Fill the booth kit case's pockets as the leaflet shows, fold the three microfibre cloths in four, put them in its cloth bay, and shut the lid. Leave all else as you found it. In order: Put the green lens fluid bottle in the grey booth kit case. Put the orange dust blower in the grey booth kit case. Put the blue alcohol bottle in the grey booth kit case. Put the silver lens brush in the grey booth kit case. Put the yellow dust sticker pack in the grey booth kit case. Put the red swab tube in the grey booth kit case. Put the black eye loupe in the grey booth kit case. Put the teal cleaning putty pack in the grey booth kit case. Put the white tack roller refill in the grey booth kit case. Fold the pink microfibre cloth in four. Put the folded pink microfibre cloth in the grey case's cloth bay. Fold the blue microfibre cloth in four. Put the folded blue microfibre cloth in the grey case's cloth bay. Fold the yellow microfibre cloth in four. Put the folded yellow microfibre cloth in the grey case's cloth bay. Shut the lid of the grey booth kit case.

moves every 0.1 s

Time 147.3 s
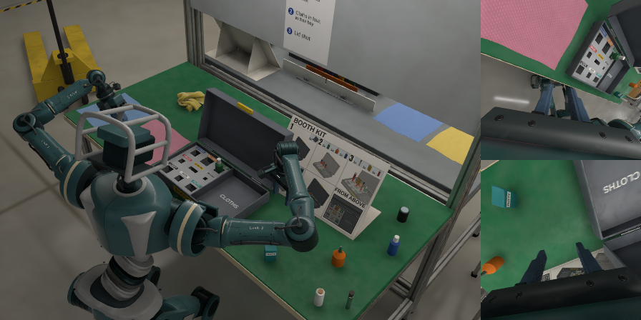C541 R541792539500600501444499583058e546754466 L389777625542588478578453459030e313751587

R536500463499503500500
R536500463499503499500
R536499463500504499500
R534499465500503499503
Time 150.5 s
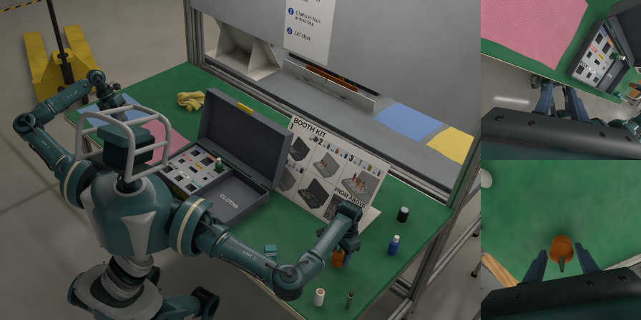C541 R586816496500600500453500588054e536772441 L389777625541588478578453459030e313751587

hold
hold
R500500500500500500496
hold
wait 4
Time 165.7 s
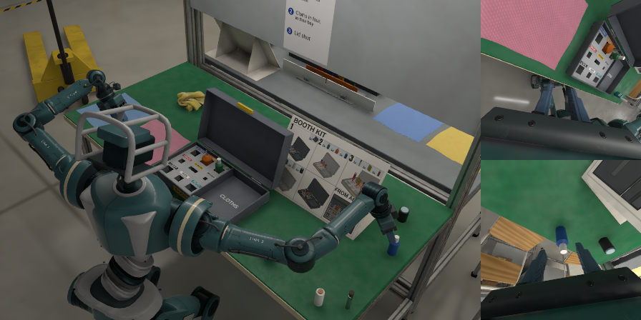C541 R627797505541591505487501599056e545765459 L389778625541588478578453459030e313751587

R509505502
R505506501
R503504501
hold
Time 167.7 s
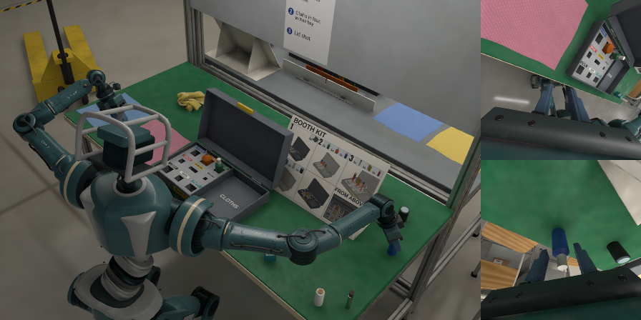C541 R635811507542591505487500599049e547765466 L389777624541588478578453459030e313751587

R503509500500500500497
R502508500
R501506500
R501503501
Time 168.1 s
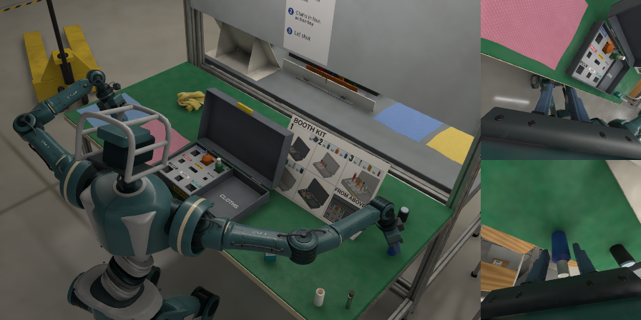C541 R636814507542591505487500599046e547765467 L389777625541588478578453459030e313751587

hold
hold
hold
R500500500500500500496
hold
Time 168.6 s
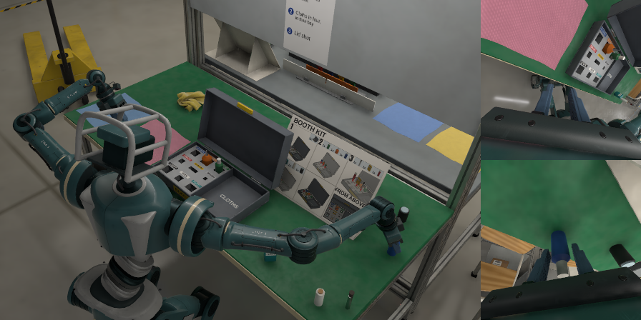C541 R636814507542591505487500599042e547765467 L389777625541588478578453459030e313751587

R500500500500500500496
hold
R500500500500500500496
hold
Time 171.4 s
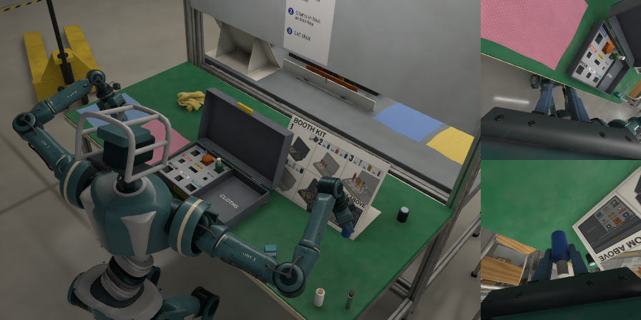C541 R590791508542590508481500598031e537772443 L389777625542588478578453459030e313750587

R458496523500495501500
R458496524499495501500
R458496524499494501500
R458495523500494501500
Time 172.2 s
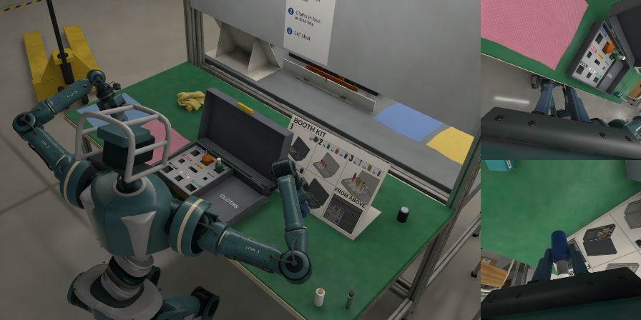C541 R555787527540590514467500594031e541767450 L389777624541588478578453459030e313751587

R461497530500495501500
R462499533500495501500e511480533
R463500536500494501500e511479538
R464499537500495500500e509477542
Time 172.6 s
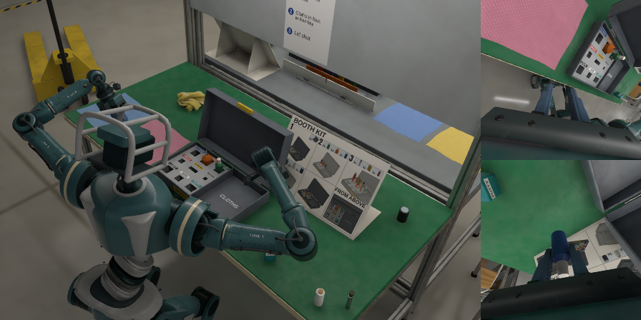C541 R540786541539591517460500592031e546760464 L389778624541588478579453459030e313751587

R463501538500495500500
R463500539501495500500
R463500539501495501500
R464500538500495501500
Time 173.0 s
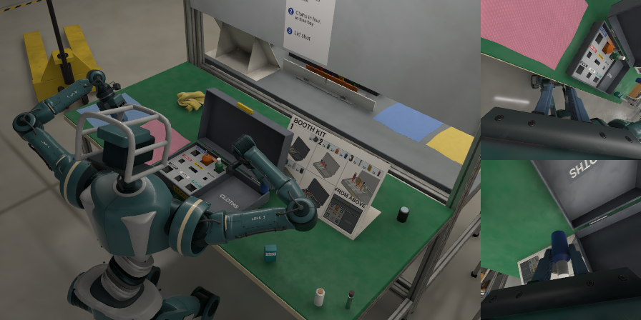C541 R524786557538591519454500589031e548751485 L389777625541588478579453459030e313751587

R464500538500495501500e492482549
R464500538500495500500e489483548
R464500538501495500500e485486548
R463500538501495500500e482488547
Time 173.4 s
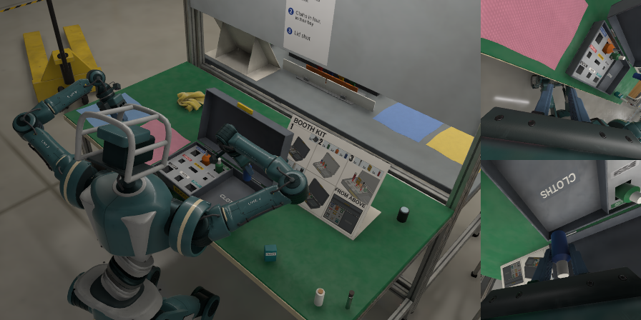C541 R511786571536591521449500586031e543744506 L389777625541588478579453459030e313751587

R464500538500495500500
R464500538500495500500
R464500538501495501500
R464500538501494501500
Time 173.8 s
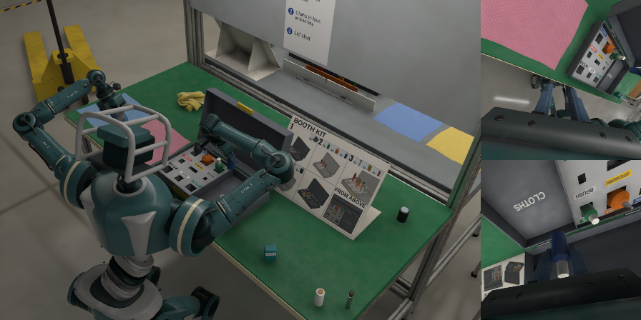C541 R494786589534591524442500582031e533741525 L389778625541588478579453459030e313751587

R464500538500494500500
R463500538500495500500
R463500538501495500500
R464500538501495500500
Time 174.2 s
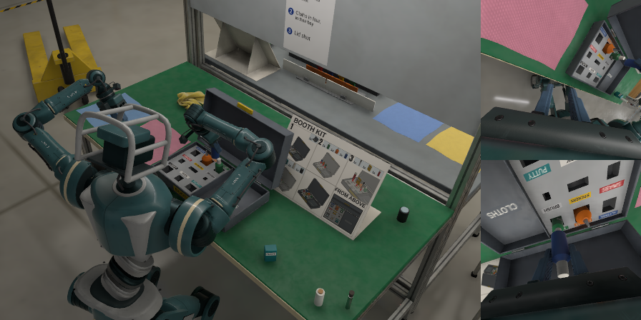C541 R478787605533591526436501577031e519740540 L389778625541588478579453459030e313751587

R466501537501496500500
R468502537501496500500
R471505537
R474508536500498500500
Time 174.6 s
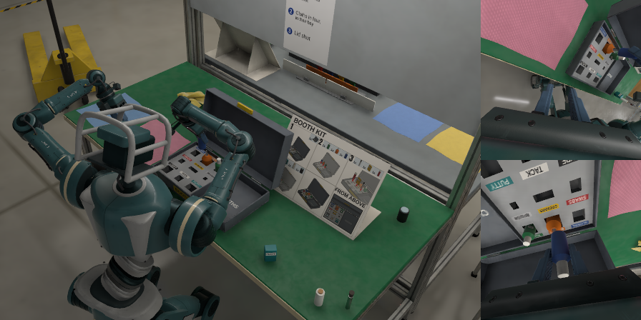C541 R465788620532591528433500574031e503742551 L389777624541588478579453459030e313751587

R478512532
R483514528
R489517520
R494519512
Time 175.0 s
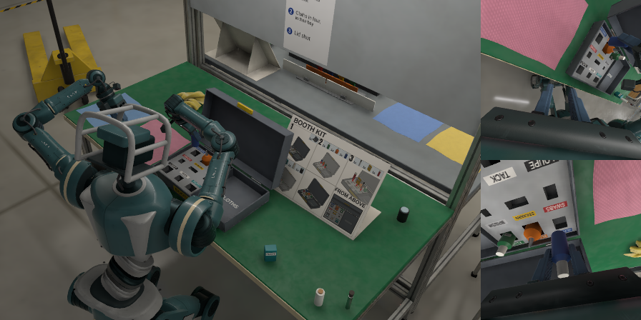C541 R458793630531591528432501574031e490747557 L389778625541588478579453459030e313751587

R498520505
R500521502
R500519500
R500516500
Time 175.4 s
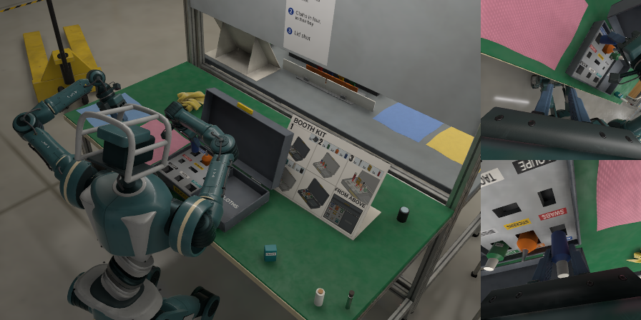C541 R458803631531591528432501573031e489751559 L389778625541588478578453459030e313751587

R500511500
R500507500
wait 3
R500500500
R500501501
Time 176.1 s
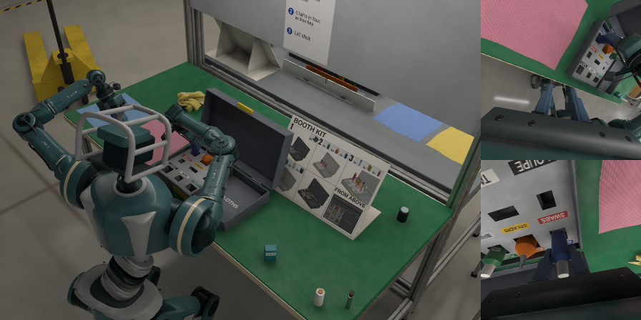C541 R458805631531591528432500573031e489753559 L389778625541588478578453459030e313751587

R500502501
R500502501
hold
hold
hold
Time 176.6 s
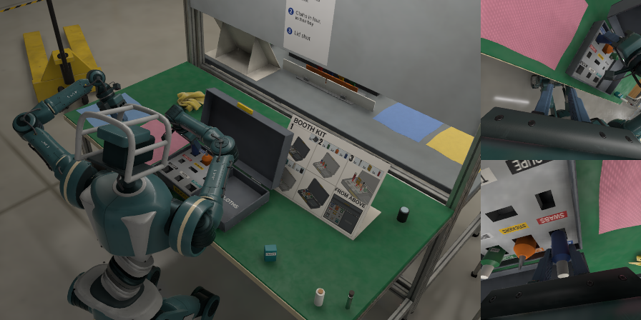C541 R458806632531591528432500573031e489753559 L389777625541588478578453459030e313751587

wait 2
R500501500
R500502500
R500504500
R500504500
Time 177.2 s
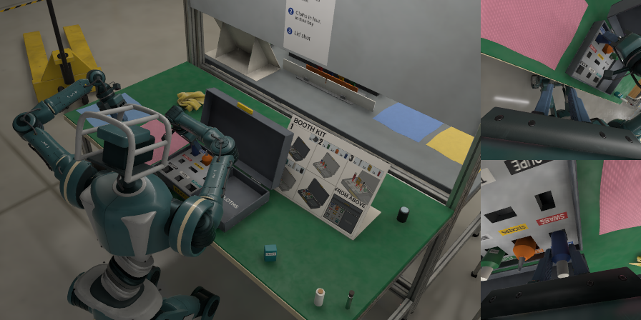C541 R458807632531591528432501574031e489754559 L389777625541588478578453459030e313751587

R499503500
R499503500
hold
hold
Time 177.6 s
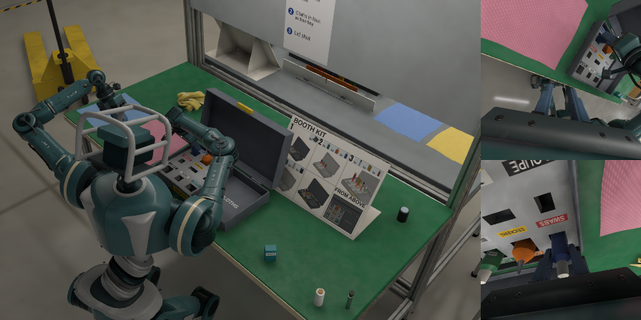C541 R457808632531591528432500574031e489754559 L389777625541588478578453459030e313751587

hold
R500502500
R500505500
R500507500
R500507500
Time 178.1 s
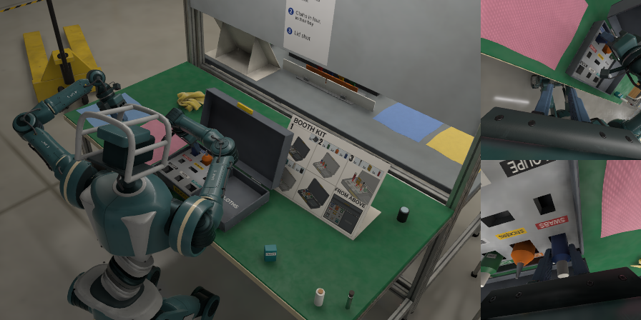C541 R457810632531591528432500574031e489755559 L389778625541588478578453459030e313751587

R500507500
R500506500
hold
R500501500
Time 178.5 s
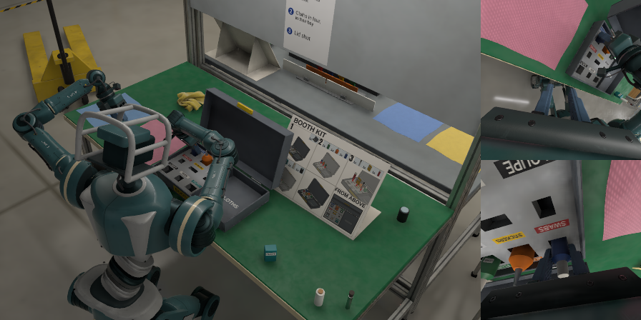C541 R457812632531591528432500573031e489756560 L389778625541588478578453459030e313751587

hold
hold
R500500500500500501510
hold
R500500500500500500500
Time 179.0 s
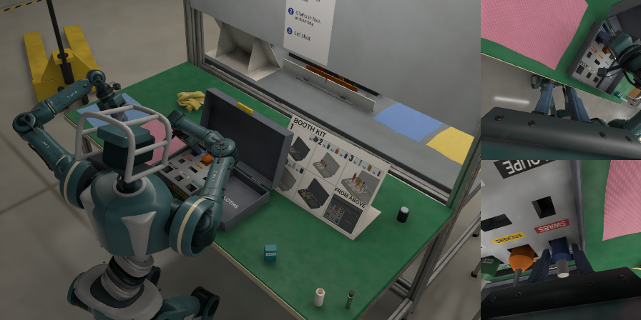C541 R457812632531591528432500573041e489756560 L389777625541588478578453459030e313751587

hold
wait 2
R499496499
R498491497
R495483495
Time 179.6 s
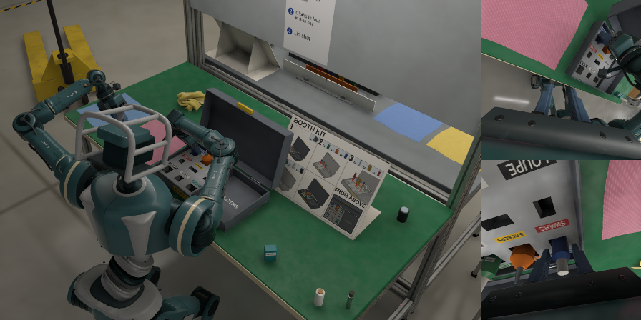C541 R457810631531591529432500573041e489755559 L389778625541588478578453459030e313751587

R493475493
R494471490
R499470487
R507474484
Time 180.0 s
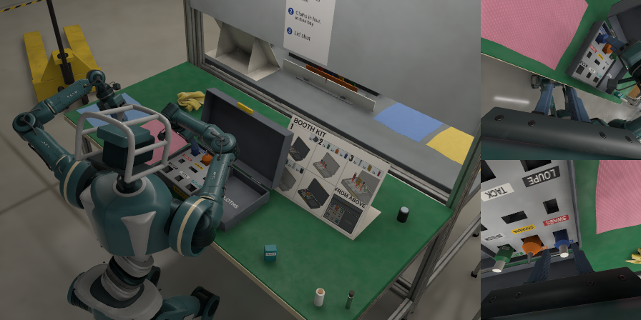C541 R455801628531591529432500573041e490749558 L389778625542588478578453459030e313751587

R515479481
R522484479
R527487478
R529489476
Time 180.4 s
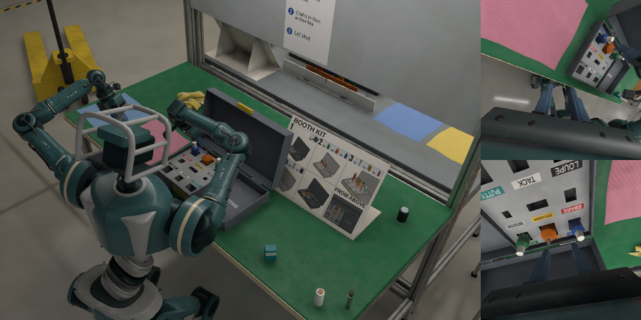C541 R462792620531591529432500573041e502744552 L389778625542588478578453459030e313751587

R530491475500501500500
R532494473500502500500
R534496472500503500500
R536498470499504500500
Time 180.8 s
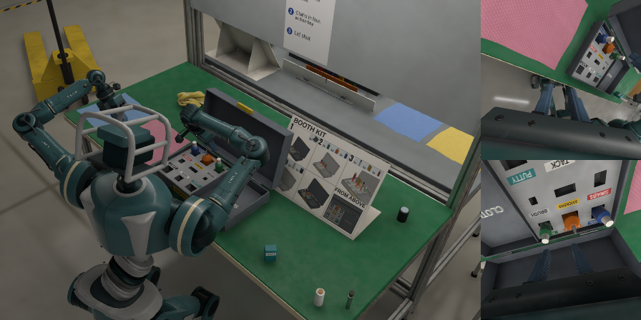C541 R477789608531591529434499575041e516742543 L389778625542588478578453459030e313751587

R537499469499505500500
R537500469499505499500
R537500469500505499500
R537500469500505500500e527500464
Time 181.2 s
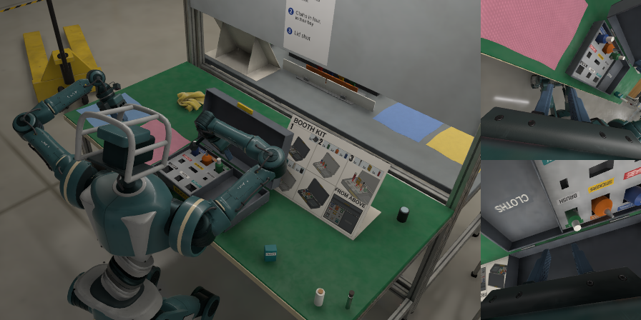C541 R492789595534590526439500579041e529743530 L389778625542588478578453459030e313751587

R537500468499505500500
R536500468499505500500
R537500469499504500500
R538500469500504500500
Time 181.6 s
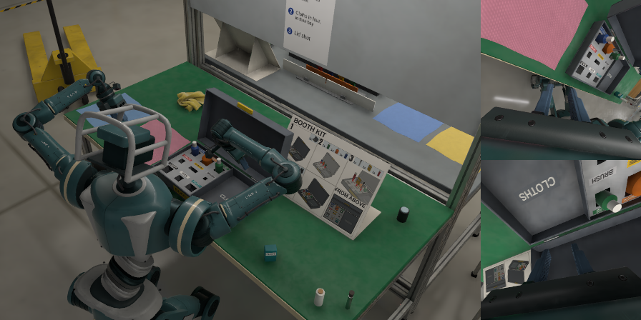C541 R508789582535591524444500583041e540744514 L389778625542588478578453459030e313751587

R537500468500505500500
R536500468500505499500
R537500469499505499500
R537500468499505500500e508510457
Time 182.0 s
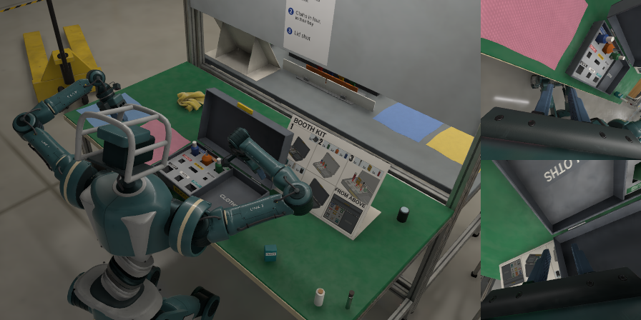C541 R523789568537591521450500587041e546749496 L389777625542588478578453459030e313751587

R537500467500506500500e505510456
R536500465500507499500
R536501463500508499500
R536501462500510499500
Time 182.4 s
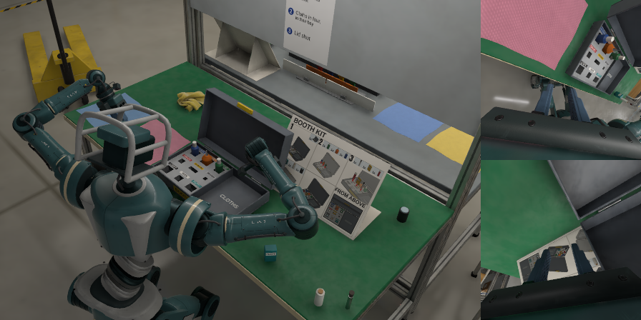C541 R538789554539590518458500591041e548755477 L389778625542588478578453459030e313751587

R536502461500510499500
R535502461500510499500
R535502461499510499500
R536501461499510499500
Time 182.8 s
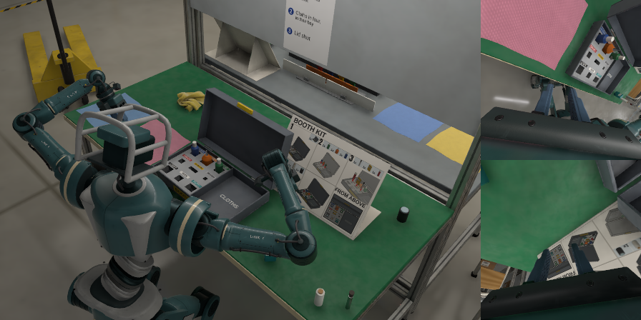C541 R553790538542590512472500596041e546762461 L389777624542588478578453459030e313751587

R536501461500510499500
R535502460500511498500
R534502460500511498500
R532502460500510499500
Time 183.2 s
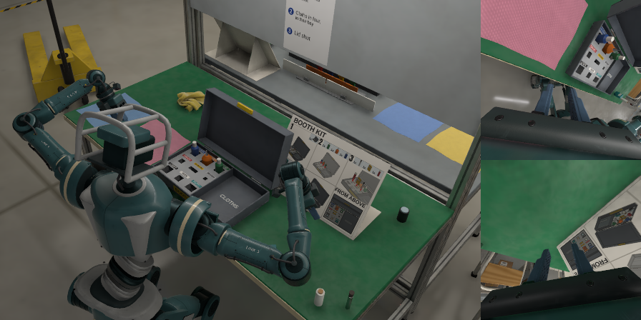C541 R568791521544589506487500599041e540769448 L389777625542588478578453459030e313751587

R529502460500509499500e486514479
R523502460500509499500e486516480
R517502460500509498500e485516481
R512503459499509498500e484515481
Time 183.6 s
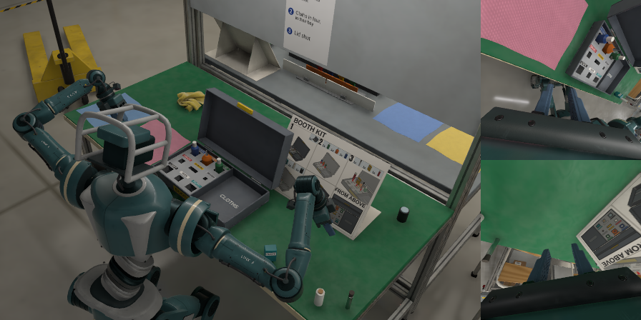C541 R578792504546589501500500600041e534775439 L389777625542588478578453459030e313751587

R508504459499508499500e482511480
R507504459499508499500e480505478
R507503459500508498500e477498476
R508503459500508498500e477494478
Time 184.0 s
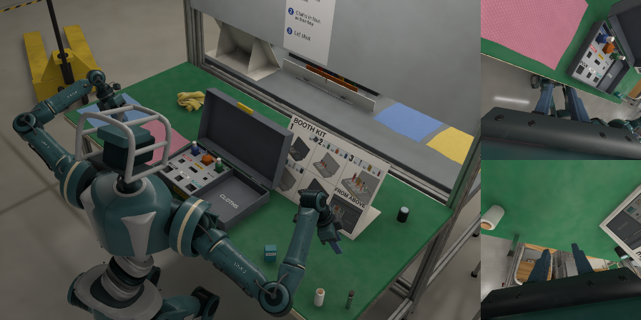C541 R582794487547588495511500599041e526778430 L389778624541588478578453459030e313751587

R507503459500508499500e475492477
R507503459499508499500
R507503459499508499500
R506503462500508498500
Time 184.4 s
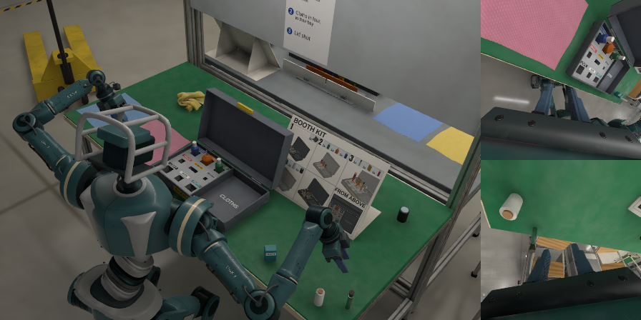C541 R585795470547587489523500597041e517776422 L389778625541588478578453459030e313751587

R504505465500506499500e483506490
R500507471500504499500
R497509478500503499500
R494509484
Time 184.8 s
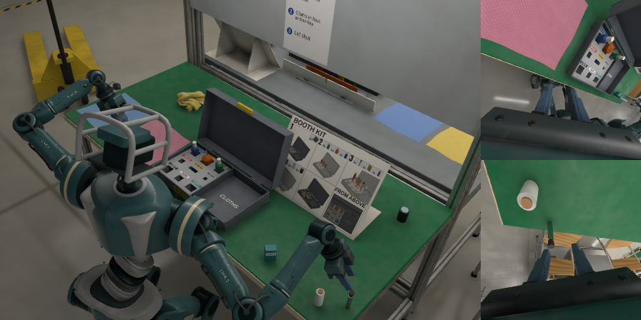C541 R585798458548587486529500596041e509778417 L389777624541588478578453459030e313751587

R494509489
R496507493
R498504496
hold
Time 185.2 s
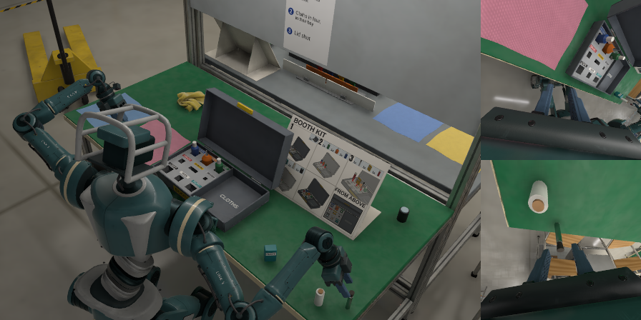C541 R584801454548586485530500595041e505779415 L389777625541588478578453459030e313751587

R499501499
hold
hold
R501501500
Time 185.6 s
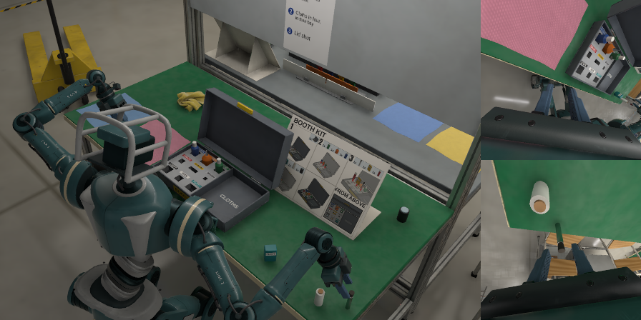C541 R583801454548587485530500595041e505779415 L389777625541588478578453459030e313751587

R502504500500500500496
R503508499e500504501
R504512498e501505502
R505515498500500500496
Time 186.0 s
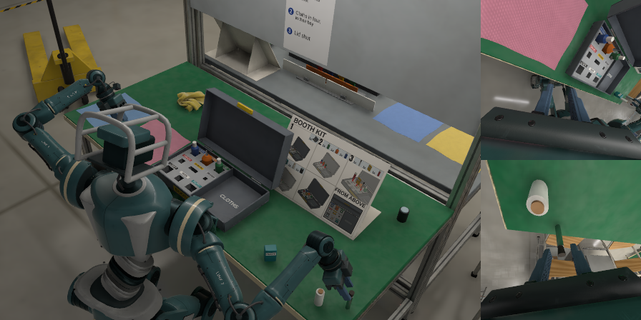C541 R585804454548587485530500596037e505781415 L389777625542588478578453459030e313751587

R505516498
R505516498500500500496
R504516498
R504513499500500500497
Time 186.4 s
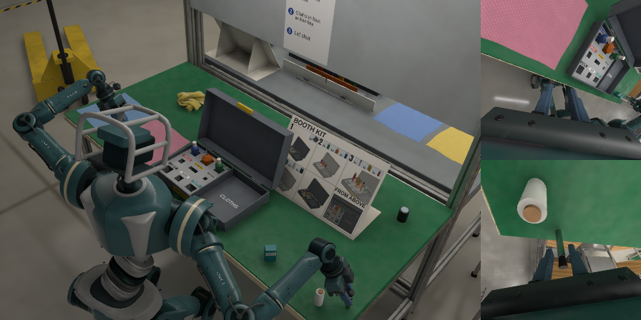C541 R587811453548587485530500595026e504781415 L389777625541588478578453459030e313751587

R503511500
R502508500
R501505499e500504501
hold
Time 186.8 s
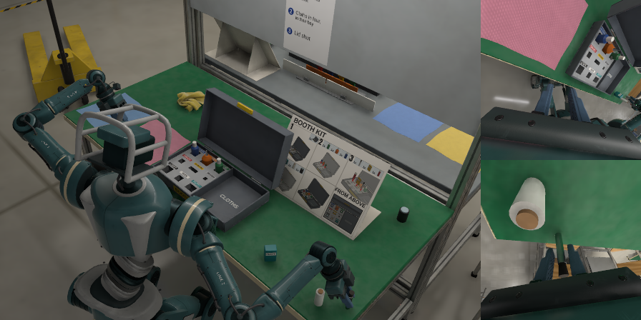C541 R588814453548587485530500596026e504781415 L389777625541588478578453459030e313751587

hold
hold
R500500500500500500497
R500500500500500500496
hold
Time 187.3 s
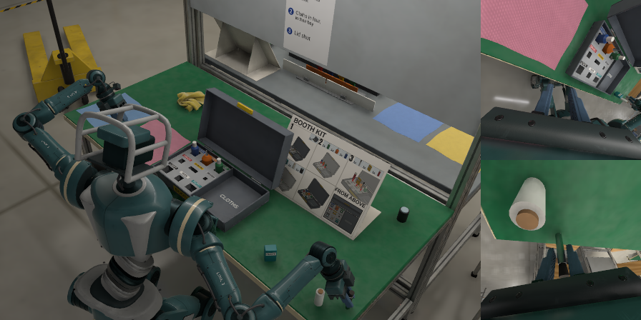C541 R588814453548587485530500596022e504782415 L389778625541588478578453459030e313751587

R500500500500500500497
hold
R500500500500500500497
hold
